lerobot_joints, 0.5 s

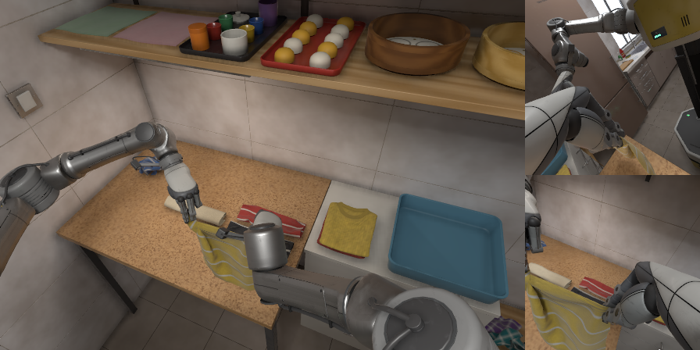R joints 118 69 -128 132 35 -34 125, 594 -117 1108, 2 35 -94, 100 5 5, 0, tips 17 43 136, 26 54 136, 8 51 135, -11 46 60. L joints 78 49 -56 86 136 -84 -65, 595 84 1108, -17 -19 -97, 49 83 -25, 0, tips 17 -43 136, 27 -52 135, 9 -53 136, -11 -47 60. Torso joints 749. Base. Camera 176 -370 1806, 64 33 -69, 41 -91 -5
{"right_j1.pos": 117.9, "right_j2.pos": 68.6, "right_j3.pos": -127.9, "right_j4.pos": 132.5, "right_j5.pos": 35.2, "right_j6.pos": -33.7, "right_j7.pos": 124.5, "right_grip.pos": 0, "right_thumb_x.pos": 17.1, "right_thumb_y.pos": 42.8, "right_thumb_z.pos": 135.7, "right_index_x.pos": 25.8, "right_index_y.pos": 53.8, "right_index_z.pos": 135.6, "right_middle_x.pos": 8.0, "right_middle_y.pos": 51.0, "right_middle_z.pos": 134.6, "right_ring_x.pos": -10.7, "right_ring_y.pos": 46.2, "right_ring_z.pos": 60.0, "left_j1.pos": 77.6, "left_j2.pos": 48.8, "left_j3.pos": -55.6, "left_j4.pos": 86.2, "left_j5.pos": 136.1, "left_j6.pos": -84.0, "left_j7.pos": -64.8, "left_grip.pos": 0, "left_thumb_x.pos": 17.2, "left_thumb_y.pos": -43.3, "left_thumb_z.pos": 135.8, "left_index_x.pos": 26.6, "left_index_y.pos": -51.8, "left_index_z.pos": 134.9, "left_middle_x.pos": 8.5, "left_middle_y.pos": -52.8, "left_middle_z.pos": 135.9, "left_ring_x.pos": -10.8, "left_ring_y.pos": -47.0, "left_ring_z.pos": 60.2, "t1.pos": 748.7, "forward.pos": 0.0, "left.pos": 0.0, "turn_left.pos": 0.0}

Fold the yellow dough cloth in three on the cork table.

{"right_j1.pos": 117.9, "right_j2.pos": 68.7, "right_j3.pos": -128.0, "right_j4.pos": 132.5, "right_j5.pos": 35.2, "right_j6.pos": -33.6, "right_j7.pos": 124.5, "right_grip.pos": 0, "right_thumb_x.pos": 20.2, "right_thumb_y.pos": 66.2, "right_thumb_z.pos": 127.6, "right_index_x.pos": 22.4, "right_index_y.pos": 42.8, "right_index_z.pos": 131.8, "right_middle_x.pos": 5.5, "right_middle_y.pos": 43.0, "right_middle_z.pos": 130.7, "right_ring_x.pos": -10.7, "right_ring_y.pos": 45.4, "right_ring_z.pos": 60.6, "left_j1.pos": 77.7, "left_j2.pos": 48.9, "left_j3.pos": -55.7, "left_j4.pos": 86.2, "left_j5.pos": 136.1, "left_j6.pos": -84.1, "left_j7.pos": -64.8, "left_grip.pos": 0, "left_thumb_x.pos": 20.1, "left_thumb_y.pos": -65.7, "left_thumb_z.pos": 127.7, "left_index_x.pos": 22.9, "left_index_y.pos": -42.4, "left_index_z.pos": 131.2, "left_middle_x.pos": 5.4, "left_middle_y.pos": -43.5, "left_middle_z.pos": 130.4, "left_ring_x.pos": -10.8, "left_ring_y.pos": -47.1, "left_ring_z.pos": 60.2, "t1.pos": 748.7, "forward.pos": -0.1, "left.pos": 0.0, "turn_left.pos": 0.0}
